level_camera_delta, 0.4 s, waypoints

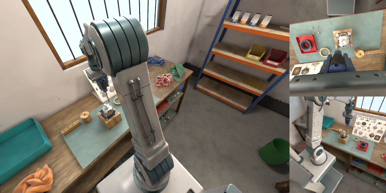R -233 452 506, 1 100 0, -71 0 -70, 31. Base. Camera 781, 0 73 68, 100 0 0

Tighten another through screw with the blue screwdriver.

R515500487500400500490 B500500500
